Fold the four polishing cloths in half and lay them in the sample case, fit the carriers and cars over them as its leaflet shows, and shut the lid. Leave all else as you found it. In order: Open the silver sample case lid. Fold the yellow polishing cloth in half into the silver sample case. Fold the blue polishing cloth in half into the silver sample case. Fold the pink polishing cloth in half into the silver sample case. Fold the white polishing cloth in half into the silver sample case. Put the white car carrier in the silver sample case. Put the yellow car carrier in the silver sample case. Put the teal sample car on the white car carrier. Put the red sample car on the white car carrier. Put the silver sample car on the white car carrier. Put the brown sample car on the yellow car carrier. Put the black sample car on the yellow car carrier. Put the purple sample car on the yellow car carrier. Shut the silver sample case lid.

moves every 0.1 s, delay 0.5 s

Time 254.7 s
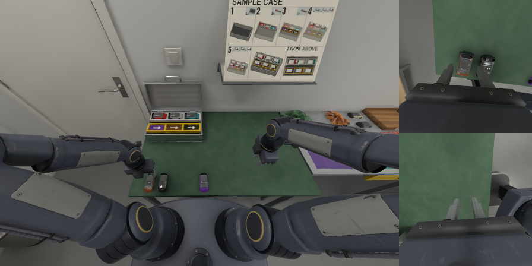C552 R562638322500600500500500400030e577533261 L433662310500600499600500504057e411537274 E500552

hold
hold
L500502499
L500504499
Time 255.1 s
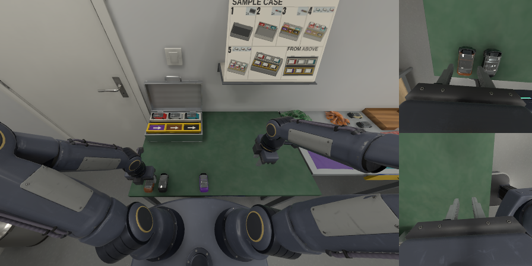C552 R562638322500600500500500400030e577533261 L433665308500600499600500501057e410538277 E500552

L500507500501501500500
L500510500501502500500
L501511500500502500500
L501509500500502500500
L500507500
L500504499
hold
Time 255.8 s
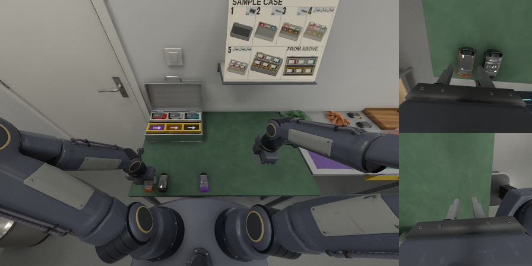C552 R562638322500600500500500400030e577533261 L433668308500600500600500500057e409540281 E500552

hold
hold
L500500499500500500479
hold
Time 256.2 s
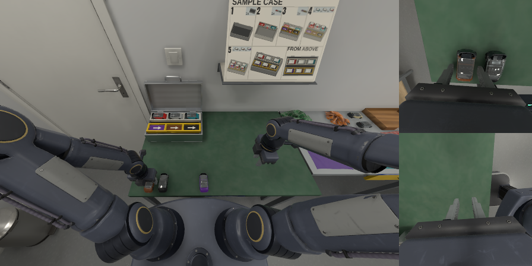C552 R562638322500600500500500400030e577533261 L433671308500600500600500498057e408542286 E500552

hold
hold
hold
hold
hold
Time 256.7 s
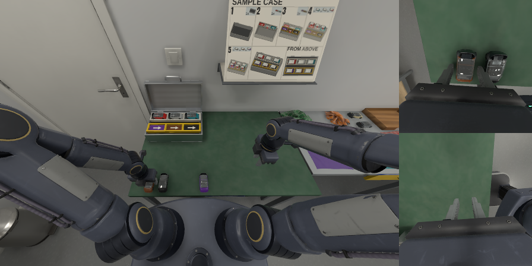C552 R562638322500600500500500400030e577533261 L433672308500600500600500498057e408542286 E500552

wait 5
L500494499
L500487500
L500480500
L500475501500499500500
L502469507501494500500
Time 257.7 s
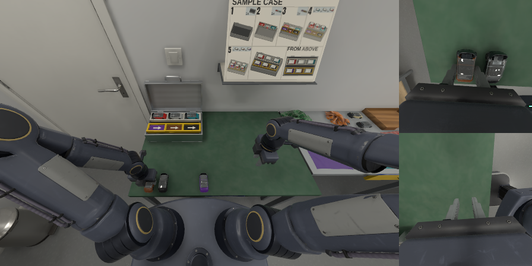C552 R562638322500600500500500400030e577533261 L433672308500600500600500498042e408542286 E500552

L504467514501488500500
L507471520500485500500
L508478523500485500500
L508484522500485500500
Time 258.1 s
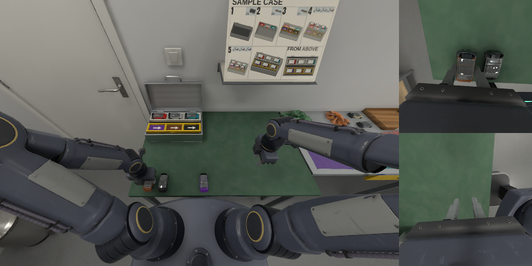C552 R562638322500600500500500400030e577533261 L433665308500600500600500498042e410538276 E500552

L507488519500485500500
L507490518500485500500
L507491517500485500500
L507492516500485500500
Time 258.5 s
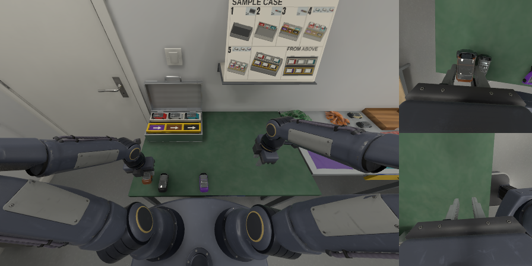C552 R562638322500600500500500400030e577533261 L436652315500600501599500516042e413535269 E500552

L507492516501485499500
L507492516501485499500
L507493515500485500500
L508494515500485500500
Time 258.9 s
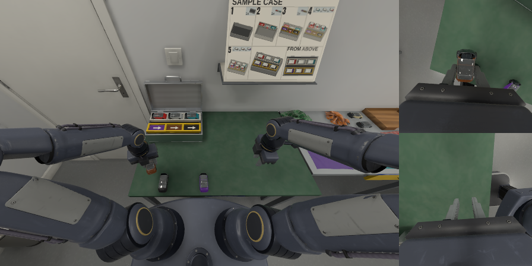C552 R562638322500600500500500400030e577533261 L439647324500600500592500538042e413536273 E500552

L508494516500486500500
L508494517500485500500
L508495517501485500500
L508496517501485500500
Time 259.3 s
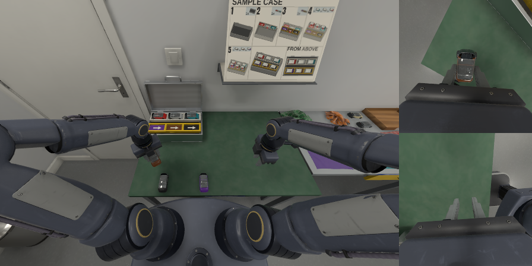C552 R562638322500600500500500400030e577533261 L442644332500600501581499558042e414537277 E500552

L508496518500485500500
L509497520500485500500
L509497521500485500500
L509498523500485500500
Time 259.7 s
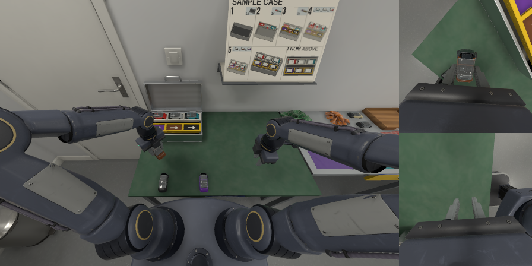C552 R562638322500600500500500400030e577533261 L445642339500600500566500575042e415538283 E500552

L509499525501485500500
L509499528501486500500
L511500532500486500500
L512501536500486500500
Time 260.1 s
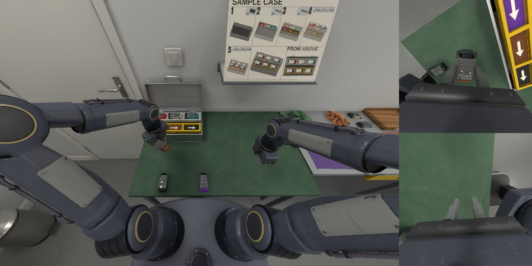C552 R562638322500600500500500400030e577533261 L449640348500600500547500588042e417540291 E500552

L512502540501485500500
L509503542501485500500
L506506538501488500500
L503511528501493500500
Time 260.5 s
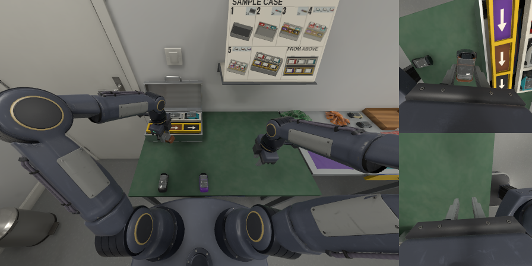C552 R562638322500600500500500400030e577533261 L453640360500600500526500597042e421545301 E500552

L501514518
L500513508
L499509502
L499504499
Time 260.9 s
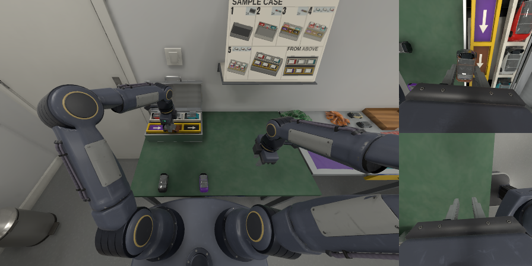C552 R562638322500600500500500400030e576533260 L458641378500600500504500600042e427553314 E500552

hold
hold
hold
hold
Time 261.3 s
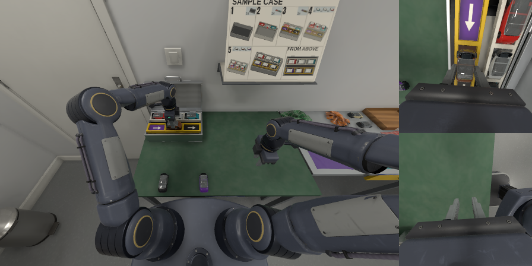C552 R562638322500600500500500400030e576533260 L459647385500600501500499600042e429557319 E500552

L499499499
L498500500
L498501500
L499502499
L500502499
L500502499
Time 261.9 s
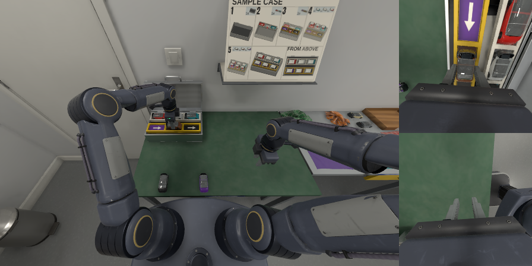C552 R562638322500600500500500400030e576533260 L458648385500600501500499600042e429557319 E500552

L499502499
L499502499
L500502499
L500502499
